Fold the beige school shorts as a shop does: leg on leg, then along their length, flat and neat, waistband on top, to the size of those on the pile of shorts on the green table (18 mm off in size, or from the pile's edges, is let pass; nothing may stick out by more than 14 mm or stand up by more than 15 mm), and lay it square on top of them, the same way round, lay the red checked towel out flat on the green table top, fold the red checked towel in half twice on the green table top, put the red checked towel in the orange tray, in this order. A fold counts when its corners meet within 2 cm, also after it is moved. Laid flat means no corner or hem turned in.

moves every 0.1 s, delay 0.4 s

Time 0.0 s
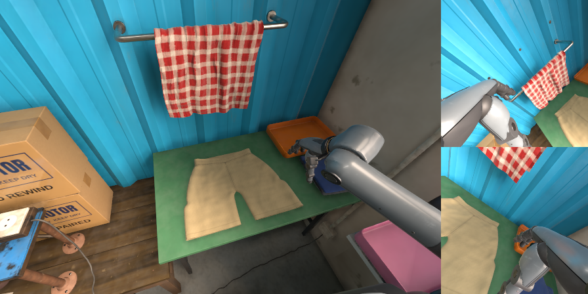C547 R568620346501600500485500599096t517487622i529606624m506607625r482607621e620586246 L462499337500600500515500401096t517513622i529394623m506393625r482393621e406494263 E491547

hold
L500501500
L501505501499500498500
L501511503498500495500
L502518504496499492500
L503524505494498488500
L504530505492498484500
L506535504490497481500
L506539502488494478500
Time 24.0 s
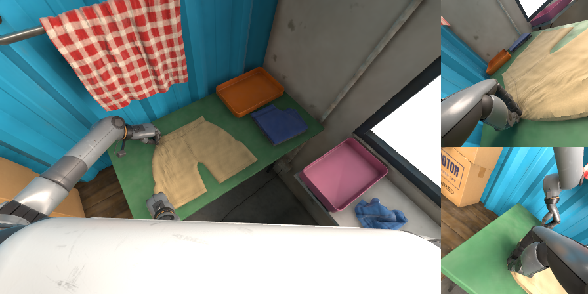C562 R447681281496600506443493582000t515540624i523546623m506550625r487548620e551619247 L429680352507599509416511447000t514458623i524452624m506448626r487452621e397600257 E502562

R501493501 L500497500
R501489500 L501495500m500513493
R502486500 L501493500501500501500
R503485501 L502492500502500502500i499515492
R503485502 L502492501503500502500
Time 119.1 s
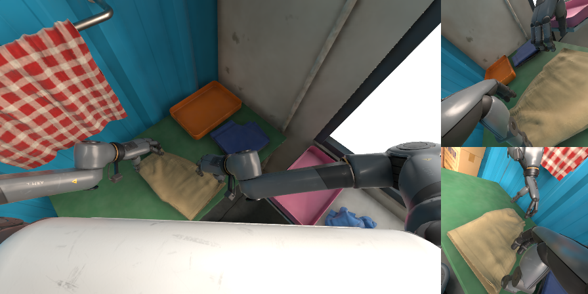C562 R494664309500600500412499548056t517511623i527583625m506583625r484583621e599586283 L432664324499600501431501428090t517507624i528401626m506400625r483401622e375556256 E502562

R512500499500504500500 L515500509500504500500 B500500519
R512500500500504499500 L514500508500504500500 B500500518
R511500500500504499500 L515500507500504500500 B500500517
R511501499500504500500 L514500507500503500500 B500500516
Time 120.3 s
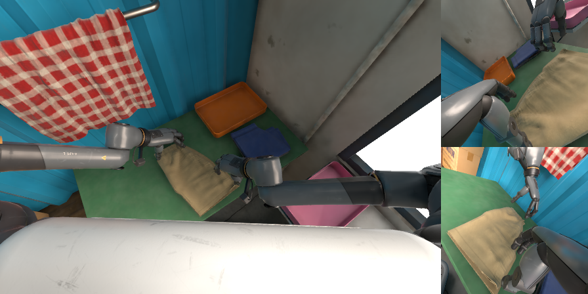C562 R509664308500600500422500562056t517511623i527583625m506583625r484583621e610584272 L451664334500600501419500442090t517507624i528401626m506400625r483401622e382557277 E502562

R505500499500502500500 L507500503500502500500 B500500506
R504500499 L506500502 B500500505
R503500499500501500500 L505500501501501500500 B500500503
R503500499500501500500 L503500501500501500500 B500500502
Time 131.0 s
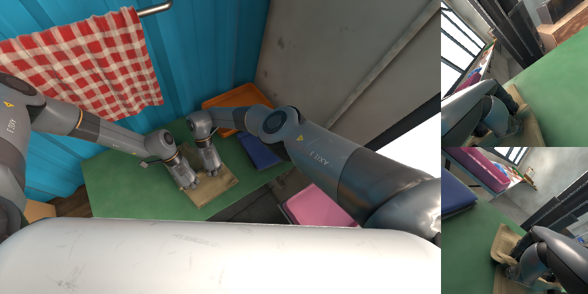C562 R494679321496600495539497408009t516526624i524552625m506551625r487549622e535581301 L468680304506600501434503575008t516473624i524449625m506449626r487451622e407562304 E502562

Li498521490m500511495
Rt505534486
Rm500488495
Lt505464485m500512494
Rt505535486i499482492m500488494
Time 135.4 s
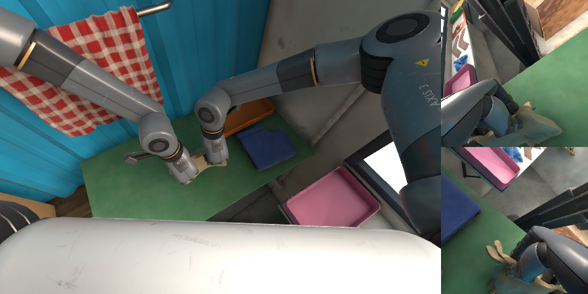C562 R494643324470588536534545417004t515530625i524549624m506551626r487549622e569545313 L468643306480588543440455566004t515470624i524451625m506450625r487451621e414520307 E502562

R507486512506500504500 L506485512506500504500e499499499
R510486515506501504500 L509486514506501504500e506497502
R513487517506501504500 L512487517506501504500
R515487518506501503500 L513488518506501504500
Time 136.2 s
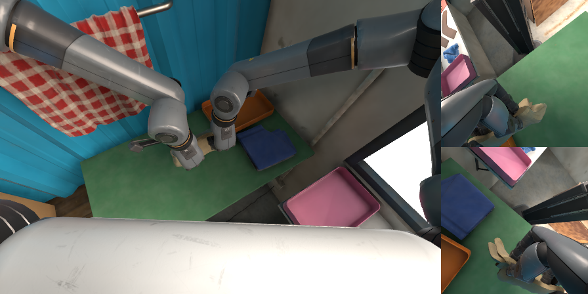C562 R499630333461576551527563427003t515530625i524549624m506551626r487549621e580535310 L472630317472576558447437557004t515470624i524451625m506450625r487451621e415516305 E502562

R519498517504501502500 L518497517504501502500
R520498517503501502500 L519498517503501502500
R522498517503502502500 L520498517503501502500e522501507
R522498517503502502500 L521498518503502502500e523501506
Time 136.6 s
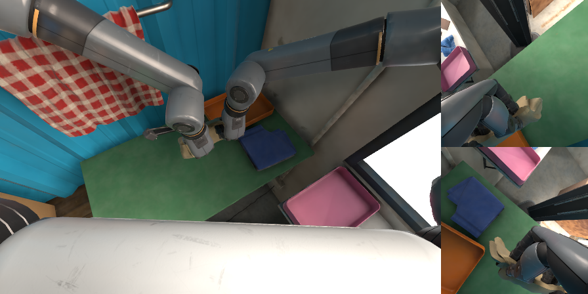C562 R506626341459571558522569431003t515530625i524549624m506551626r487549621e587533306 L479626325469570564451431553004t515470624i524451625m506450625r487451621e423514308 E502562

R523498516503501502500 L522498517503502501500
R524499516503501501500 L523498517503501501500
R523499517503502501500 L523499517502501501500
R523499517 L523499516502502501500
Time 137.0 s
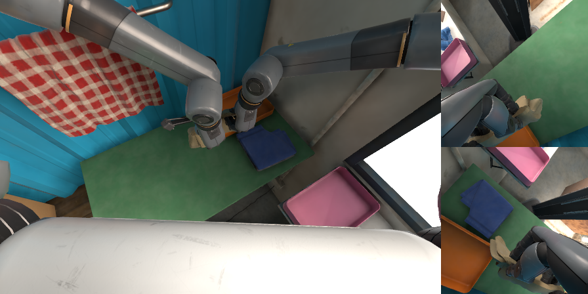C562 R514625349458566562519573434003t515530625i524549624m506551626r487549621e594533303 L487625333468566568454427550004t515470624i524451625m506450625r487451621e431515311 E502562

R523499515501501501500 L522500516
R523499515 L522500515501501500500
R522500514501501500500 L522500514
R521500514 L521500514
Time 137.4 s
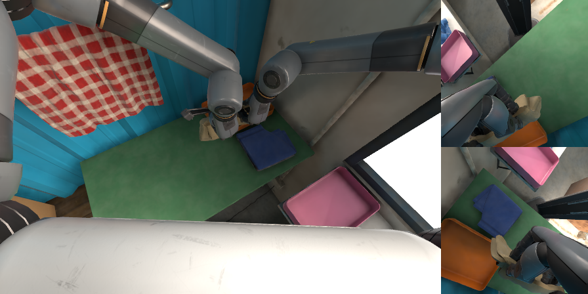C562 R524624357458563565516576437003t515529625i524549624m506551626r487549621e600534299 L497624341468563571457424548004t515470624i524451625m506450625r487451621e440518314 E502562

R521500513500501500500 L521501513500501499500
R520501512 L520501513
R520501512501501500500 L520501512500502500500
R519501511 L519501511
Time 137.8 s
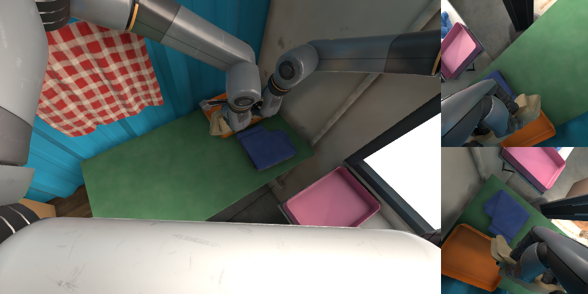C562 R534624363458562566515577438003t515530625i524549624m506551626r487549621e604535295 L506624348468561572458423547004t515470624i524451625m506450625r487451621e447522315 E502562

R518500510500501500500 L519501511
R518500510 L518501511
R517501509 L516501509
R515501508 L516502508
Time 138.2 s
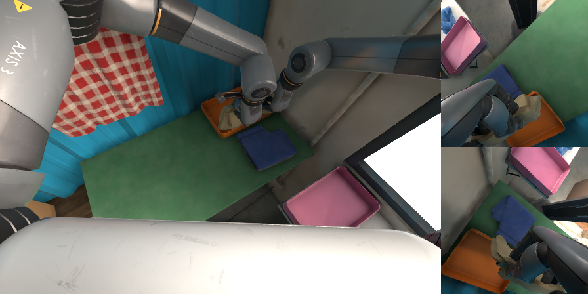C562 R543624369459562567514577438003t515530625i524549624m506551626r487549621e607537293 L515624354469562573458423548004t515470624i524451625m506450625r487451621e454526316 E502562

R514501508501501500500 L515502508501501499500
R512501507 L512501507
R507501504 L507500504500501500500
hold
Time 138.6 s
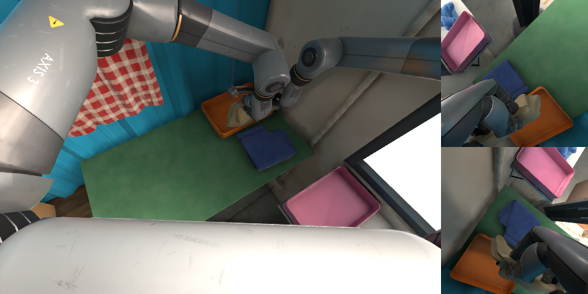C562 R551625373459562567514577438003t515530625i524549624m506551626r487548621e608539292 L523625358470562573459423548004t516470624i524451625m506450625r487451621e460531316 E502562

hold
R499499499
hold
hold
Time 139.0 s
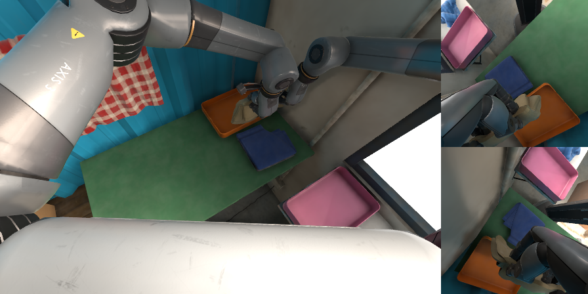C562 R556625376460562568514577438003t515530625i524549624m506551626r487548621e609540291 L528625361470562573459423549004t516470624i524451625m506450625r487451621e464534316 E502562

hold
hold
hold
hold
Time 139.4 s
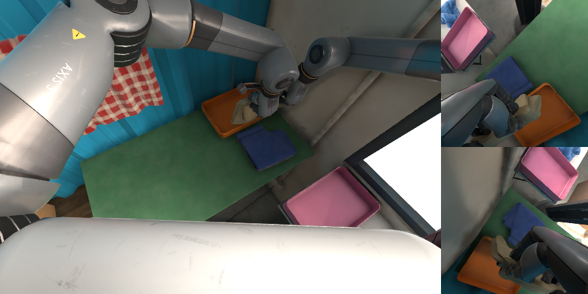C562 R557625376460561568514577438003t515530625i524549624m506551626r487548621e609540291 L528625361471562573459423549004t516470624i524451625m506450625r487451621e464534316 E502562

hold
hold
hold
hold
hold
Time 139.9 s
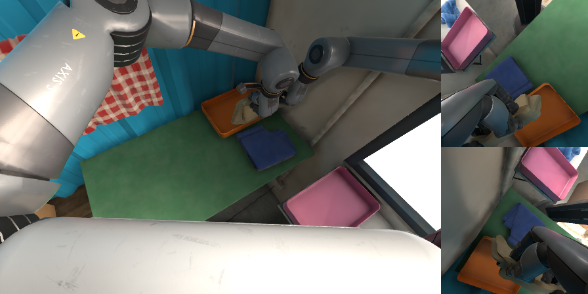C562 R556625376460561568514577438003t515530625i524549624m506551626r487548621e609540291 L528625361471562573459423549004t516470624i524451625m506450625r487451621e464534316 E502562

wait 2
R501503499 L501504499
R503508499500500501500 L502508498501500500500
R504511498501500501500 L503510497
R504512497 L504511497501500501500
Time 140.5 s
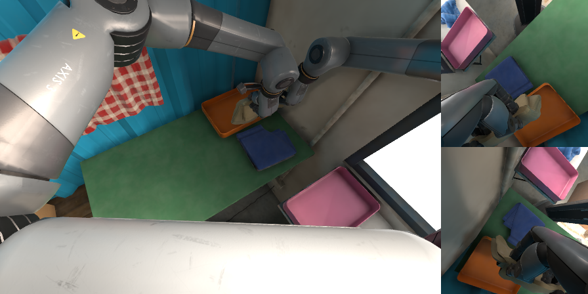C562 R556625376460561568514577438003t515530625i524549624m506551626r487548621e609540291 L528625362471562573459423549004t516470624i524451625m506450625r487451621e464534316 E502562

R504513495e501502499 L503513495502500501500
R503513494501500501500 L503514494
R503514493502500501500 L503515492501500500500
R504515492502500501500 L503515492502500501500
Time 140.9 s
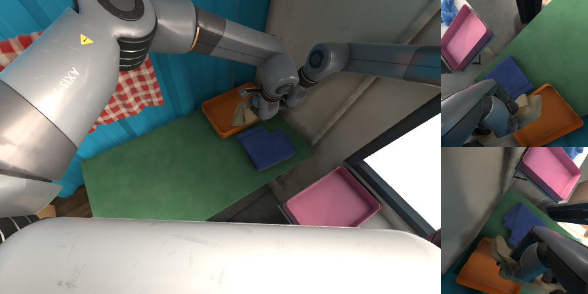C562 R558629375459561568513578439003t515530625i524549624m506551626r487548621e609541291 L529629361471561573459422548004t516470624i524451625m506450625r487451621e466536316 E502562

R504514491502500501500 L504514491
R505513490502500501500 L505513490502500501500
R505513490502501501500 L505513490
R505513489502500501500 L505513489502500500500
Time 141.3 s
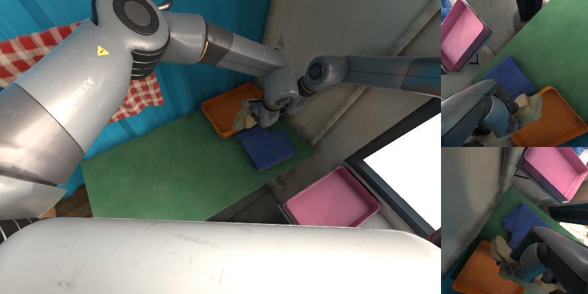C562 R559636373459559569512579440003t515530625i524549624m506551626r487548621e610544290 L531636358470559575460421546004t516470624i524451625m506450625r487451621e469540315 E502562

R504512489 L504512489502500501500
R504511490501500501500 L504511489
R505510491 L504510490501500500500
R504509491 L504510491
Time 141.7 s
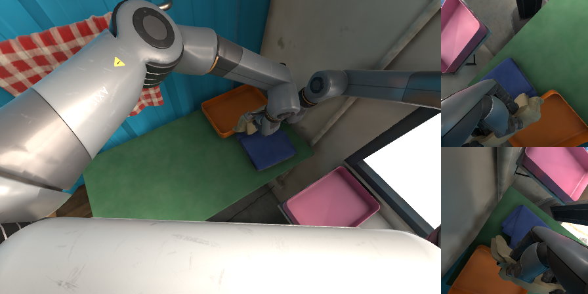C562 R561642369458557571511581442003t515530625i524549624m506551626r487548621e612546287 L533642354469557576461419544004t516470624i524451625m506450625r487451621e473543314 E502562

R503508492501500500500 L503508493501500500500
R503506493 L503506493
R502503496
L500501499
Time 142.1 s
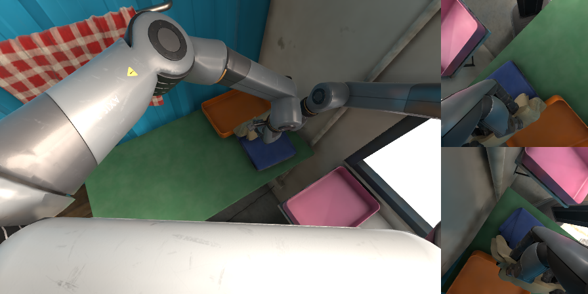C562 R563646365458555572510582443003t515530625i524549624m506551626r487548621e614548285 L535646350469555577462418543004t516470624i524451625m506450625r487451621e477545312 E502562

hold
hold
hold
hold
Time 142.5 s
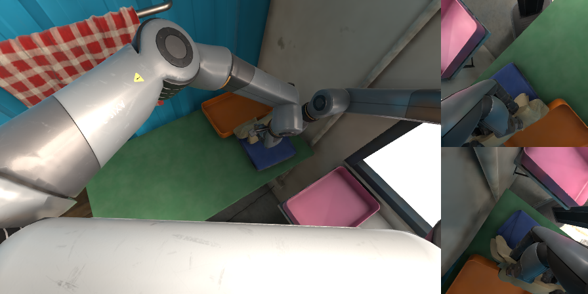C562 R564649362458555572510582444003t515530625i524549624m506551626r487548621e615549283 L536649348469555578462418542004t516470624i524451625m506450625r487451621e479547311 E502562

hold
hold
hold
R501503497 L501502497501500501500e501505499
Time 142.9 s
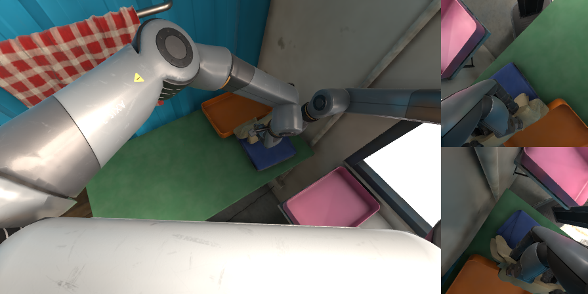C562 R564649362458555572510582444003t515530625i524549624m506551626r487548621e615549283 L536649348469555578462418542004t516470624i524451625m506450625r487451621e479547311 E502562

R503506493501500501500 L503505493e500510499
R504508491 L504508490e500513499
R505508490 L505509490e501513498
R505510489501500500500 L505510489501500500500e502514497
R505511488 L505510489e501516497
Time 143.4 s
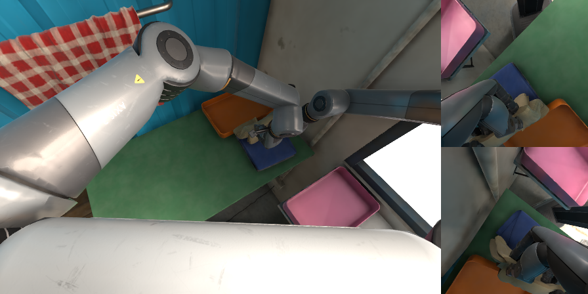C562 R565650361458555572510582444003t515530625i524549624m506551626r487548621e615549283 L536650347468554578462417542004t516470624i524451625m506450625r487451621e479548311 E502562

R505512488501500501500 L505512488501500501500e502518495
R506512487501500501500 L506512487502500501500e503518494
R506512487502500501500 L507512487e504517493
R506513487502500501500 L507512487502500501500e503518492
